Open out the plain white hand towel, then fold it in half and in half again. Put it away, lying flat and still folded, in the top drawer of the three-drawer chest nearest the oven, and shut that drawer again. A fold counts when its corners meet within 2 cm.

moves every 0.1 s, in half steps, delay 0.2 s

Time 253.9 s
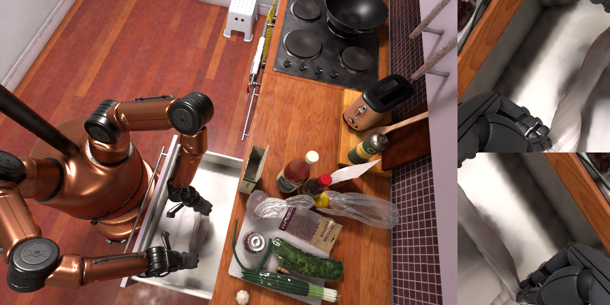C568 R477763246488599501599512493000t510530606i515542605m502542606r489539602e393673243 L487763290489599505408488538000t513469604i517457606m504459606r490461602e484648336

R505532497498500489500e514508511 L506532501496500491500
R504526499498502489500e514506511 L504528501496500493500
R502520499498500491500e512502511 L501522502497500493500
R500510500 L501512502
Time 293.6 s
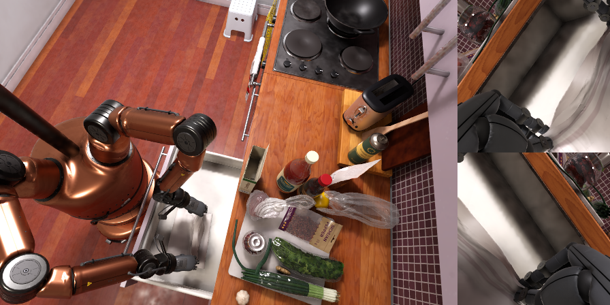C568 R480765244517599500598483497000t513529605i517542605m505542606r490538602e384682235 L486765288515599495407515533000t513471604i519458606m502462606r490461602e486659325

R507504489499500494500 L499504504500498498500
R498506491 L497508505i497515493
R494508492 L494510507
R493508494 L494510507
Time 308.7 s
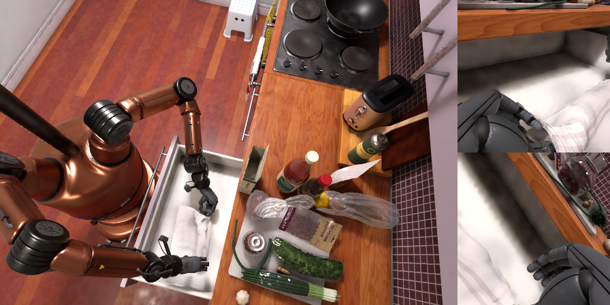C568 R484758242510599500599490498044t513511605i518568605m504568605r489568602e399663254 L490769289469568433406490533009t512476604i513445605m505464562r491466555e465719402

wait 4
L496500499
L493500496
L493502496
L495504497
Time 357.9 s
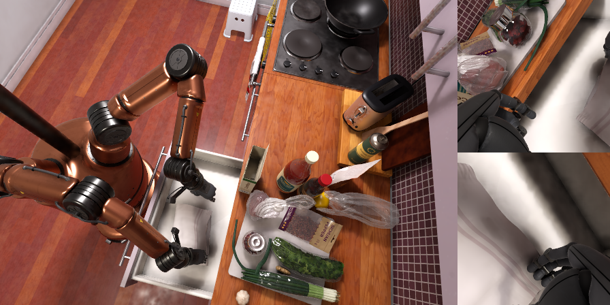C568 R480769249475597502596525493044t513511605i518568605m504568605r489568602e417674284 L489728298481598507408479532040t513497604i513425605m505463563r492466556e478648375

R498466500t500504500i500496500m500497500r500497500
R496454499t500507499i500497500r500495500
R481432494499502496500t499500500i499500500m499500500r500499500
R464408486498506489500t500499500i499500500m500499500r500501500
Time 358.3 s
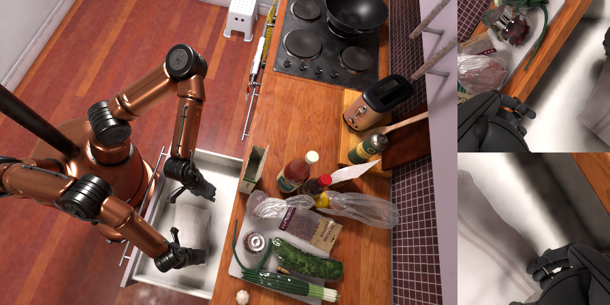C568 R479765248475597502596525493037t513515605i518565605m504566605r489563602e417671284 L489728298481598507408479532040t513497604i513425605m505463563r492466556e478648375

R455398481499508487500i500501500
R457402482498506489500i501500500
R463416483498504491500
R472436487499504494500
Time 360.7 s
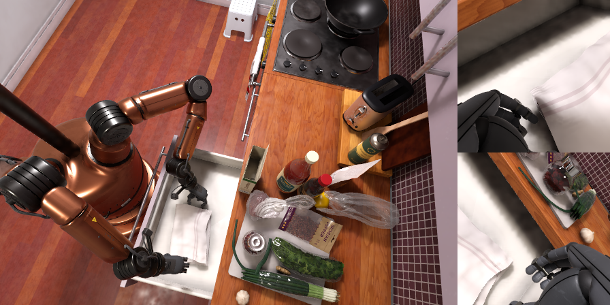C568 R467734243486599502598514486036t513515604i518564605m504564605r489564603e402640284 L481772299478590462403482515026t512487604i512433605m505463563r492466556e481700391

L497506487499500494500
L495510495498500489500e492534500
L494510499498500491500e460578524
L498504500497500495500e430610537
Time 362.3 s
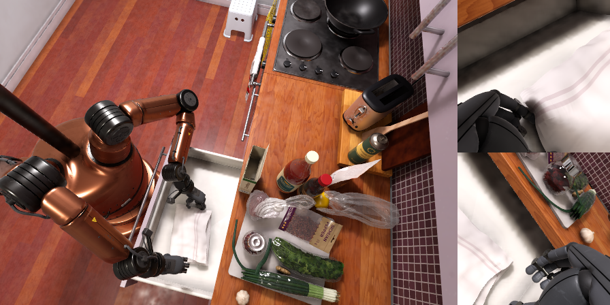C568 R467734243486599502598514486036t513515604i518564605m504564605r489564603e402640284 L480776295484590460402489515027t512488604i512433605m505463562r492466556e466729395

hold
hold
hold
hold
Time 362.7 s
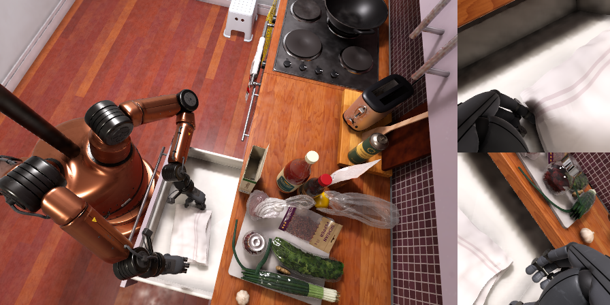C568 R467734243486599502598514486036t513515604i518564605m504564605r489564603e402640284 L480776295484590460402489515040t510501604i512433605m505463562r492466556e466729395

hold
hold
Lt498509499
hold
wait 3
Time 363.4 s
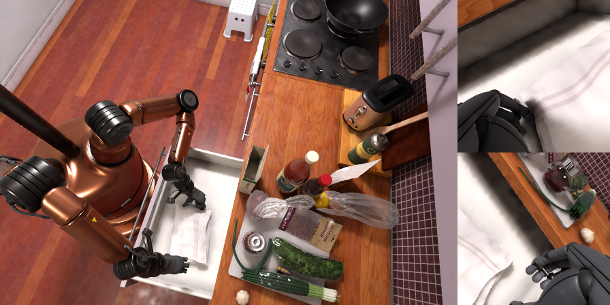C568 R467734243486599502598514486036t513515604i518564605m504564605r489564603e402640284 L480776295484590460402490515050t509511603i512433605m505463562r492466556e466729395

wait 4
L500498500501500504500
L502494500502500509500
L501490502502500511500
L503488503503500513500
L504488509503500513500
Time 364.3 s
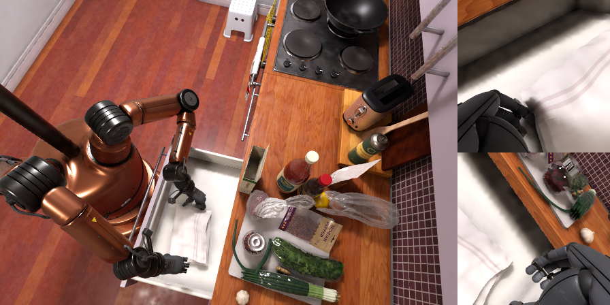C568 R467734243486599502598514486036t513515604i518564605m504564605r489564603e402640284 L480775295481590461402486515050t508511602i512433605m505463562r492466556e467727395

L507486516504500511500
L506478518509504506500
L509466514514508501500
L508456508519512498500
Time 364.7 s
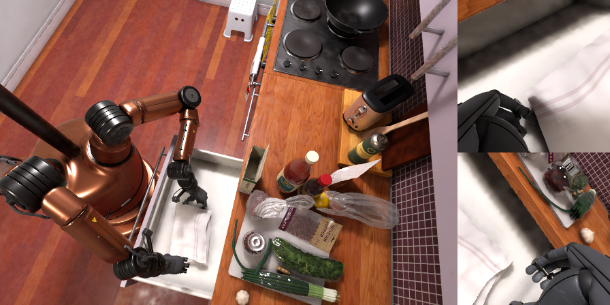C568 R467734243486599502598514486036t513515604i518564605m504564605r489564603e402640284 L481773297473589463404477515050t508511602i512433605m505463562r492466556e469723396

L509448504522516495500
L513432499522516493500
L513418495520514492500
L514412493518514494500e534426469
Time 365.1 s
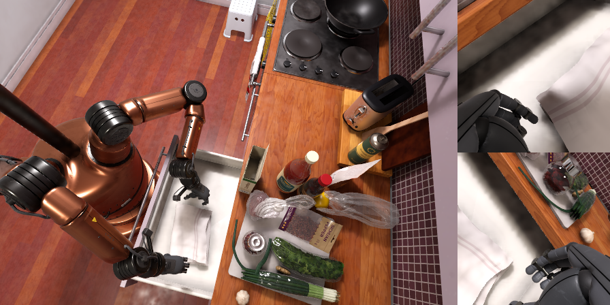C568 R467734243486599502598514486036t513515604i518564605m504564605r489564603e402640284 L483764300472593477405476520050t508511602i512433605m505463562r492466556e477711393

L514408493518514494500e528426469
Re500500502 L516408493520512494500e525422465
L516412493518512494500e516424465
L512424493515510495500e511436470
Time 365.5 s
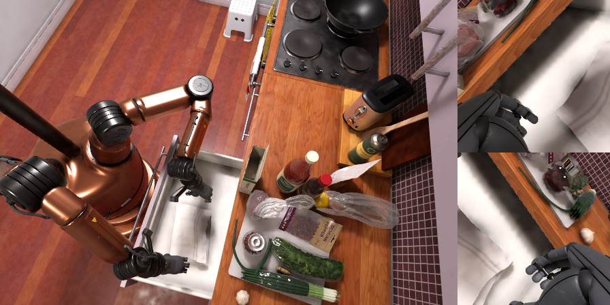C568 R467734243486599502598514486036t513515604i518564605m504564605r489564603e402640284 L486745299475597494406478527050t508511602i512433605m505463562r492466556e485694386

L507440496511508496500e505454477
L505466497
L502488499502502500500
hold
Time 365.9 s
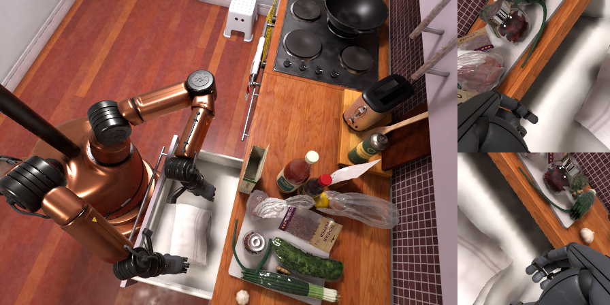C568 R467734243486599502598514486036t513515604i518564605m504564605r489564603e402640284 L489729298479597507408478531050t508511602i512433605m505463562r492466556e488680380

hold
hold
hold
R483498502502504492500
R466498506506506483500
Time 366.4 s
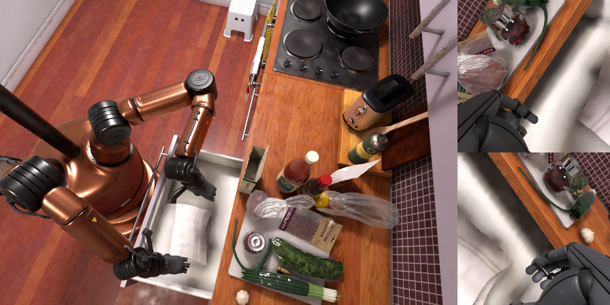C568 R467734243486599502598514486036t513515604i518564605m504564605r489564603e402640284 L489727298479597508408477532050t508511602i512433605m505463562r492466556e488679379

R457498507506504481500
R457498507506504481500e427470415
R461498508506504481500e424482413
R459498509508504483500e436488438
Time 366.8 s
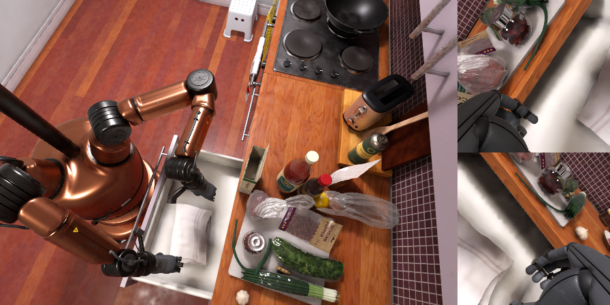C568 R463734244495600505598506484036t513515604i518564605m504564605r489564603e393634276 L489727298479597508408477532050t508511602i512433605m505463562r492466556e488679379

R455500510508502483500e461488475
R455500510506504481500e478486497
R451502507507506477500 L500500502
R442502509508506473500
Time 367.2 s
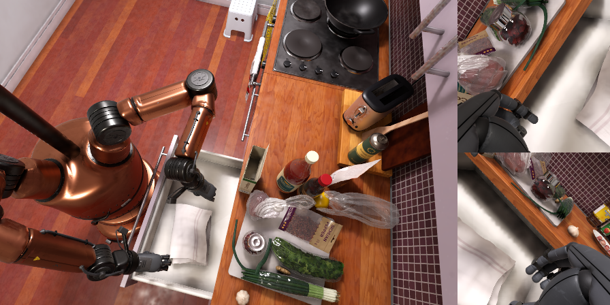C568 R453734247510599511598493481036t513515604i518564605m504564605r489564603e380630263 L489727298479597508408477532050t508511602i512433605m505463562r492466556e488679379

R434502511511508470500
R429502512512508468500
R429502512512508468500
R431502513512508468500
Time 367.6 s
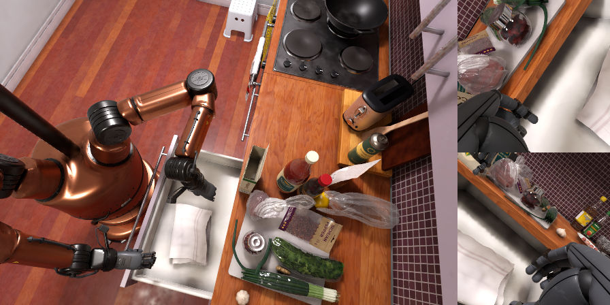C568 R441734249530594516593475474036t513515604i518564605m504564605r489564603e376628262 L489728298479597508408477532050t508511602i512433605m505463562r492466556e488679379

R435506516513506468500
R441514515513506468500e495556439
R449520517510508467500
R461528520501514469500
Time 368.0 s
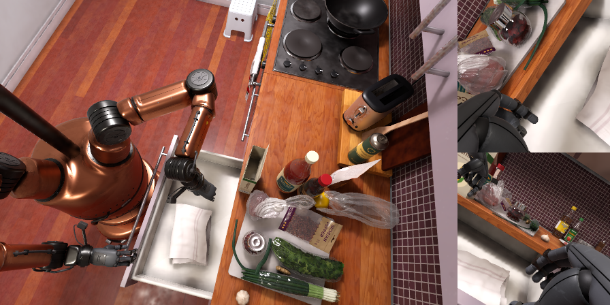C568 R427734253552583521583456466036t513515604i518564605m504564605r489564603e371634252 L489727298479597508408477532050t508511602i512433605m505463562r492466556e488679379

R471536520495518470500
R477546519492518472500
R483552519494518472500e500642445
R494552517496516474500e480636452
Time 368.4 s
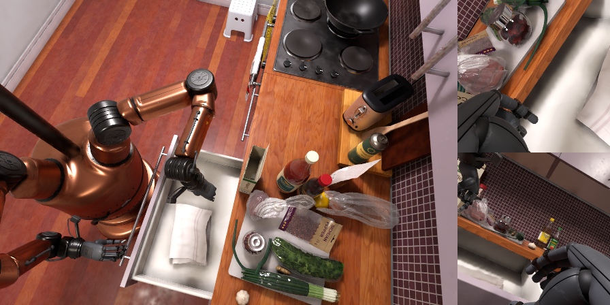C568 R418740257572568516567439458036t513515604i518564605m504564605r489564603e373653238 L489727298479597508408477532050t508511602i512433605m505463562r492466556e488679379

R503548513496512481500e478614470
R517542508496506491500e479576483
R528536504e480548489
R528524502e489528495 L500500500
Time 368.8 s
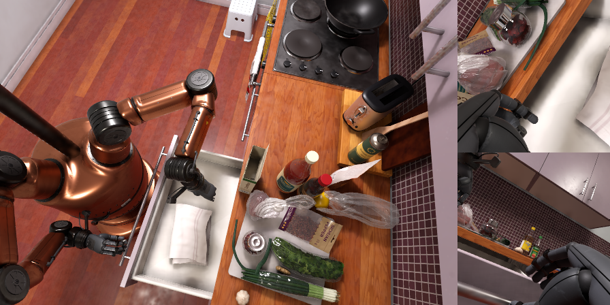C568 R417751260584554505550427454036t513515604i518564605m504564605r489564603e371682229 L489727298479597508408477532050t508511602i512433605m505463562r492466556e488679379

R520514501e492516498
R510506500e500504500
Re500500500
hold
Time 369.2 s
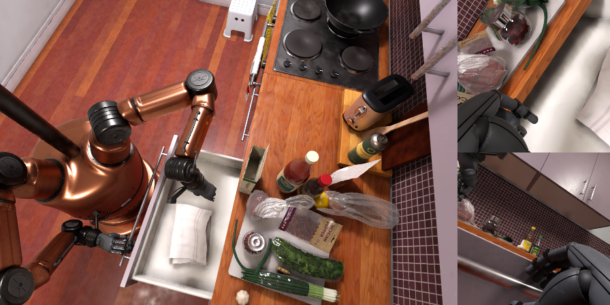C568 R423757261584553504549426455036t513515604i518564605m504564605r489564603e368690227 L489728298479597508408477532050t509511602i512433605m505463562r492466556e488679379

Ri499500500
Rt500505500i499496500m500495500r500494500
Ri500496500
Ri500496500m500495500r500494500
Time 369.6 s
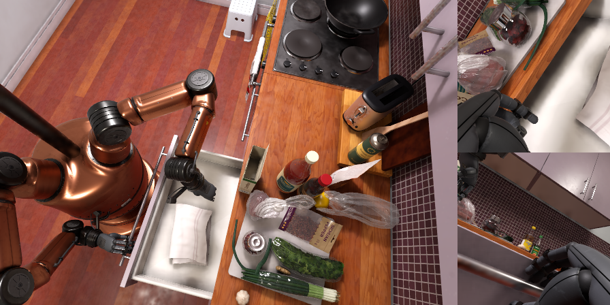C568 R423757260584554504549426455035t513515604i518563605m504563605r489564603e368690227 L489728298479597508408477532050t509511602i512433605m505463562r492466556e488679379

Rt500504500i500496500m500495500r500494500
Rt500504500i500496500m500495500r500494500
Rt500504500i500496500m500495500r500494500
Rt500504500i500496500m500495500r500494500
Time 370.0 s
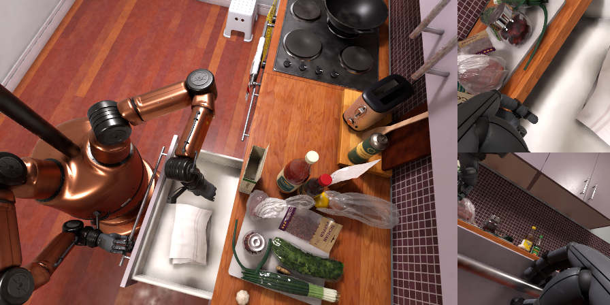C568 R423757260584554504549426455025t513520604i517558605m504557605r489556603e368690227 L489728298479597508408477532050t509511602i512433605m505463562r492466556e488679379

Rt500504500i500496500m500495500r500494500
Rt500504500i500496500m500495500r500494499
Rt500505500i500496500m500495500r500494499
Rt500505500i500496500m500495500r500495500
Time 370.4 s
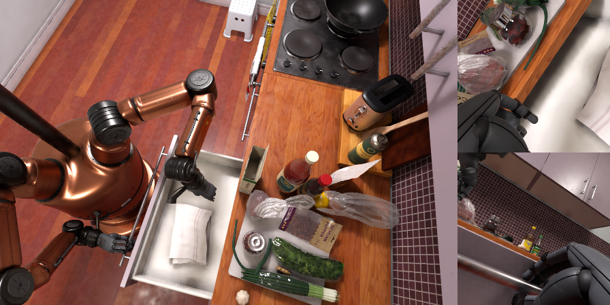C568 R423757260584554504549426455014t513525605i517553605m504551605r489549603e368690227 L489728298479597508408477532050t509511602i512433605m505463562r492466556e488679379

Rt499500500i500495500m500495500
Ri500495500m500495500r501500500
Rt500499499i500495500r500500499
Ri500495500
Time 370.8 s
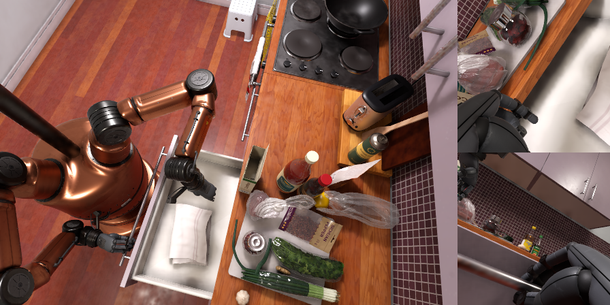C568 R423757260584554504549426455007t513527605i517549605m504546605r489544603e368690227 L489728298479597508408477532050t509511602i512433605m505463562r492466556e488679379

Rt502515495i500494497m500497498r500498499
Rt503530488i499487493m500493496r501496498
Rt506539477i498482488m501490493r501495498
Rt506536478m501492495r501494497
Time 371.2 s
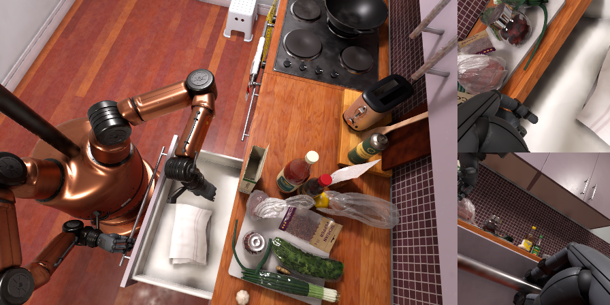C568 R423757260584554504549426455001t513528604i517542605m504541605r489544602e368690227 L489728298479597508408477532050t509511602i512433605m505463562r492466556e488679379

Rt507534479
Ri498485491
hold
Rr501496498
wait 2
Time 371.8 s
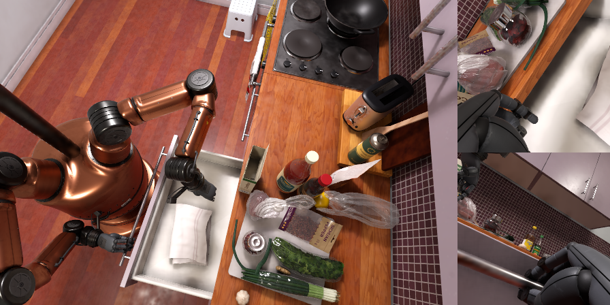C568 R423758261584554504550426455000t512533603i518539603m503537602r490543601e369690227 L489728298479597508408477532050t509511602i512433605m505463562r492466556e488679379

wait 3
R522492495
R548492488
R574490482497502497500t508534479i498487492r500498499
R589490478
R596490477496500499500
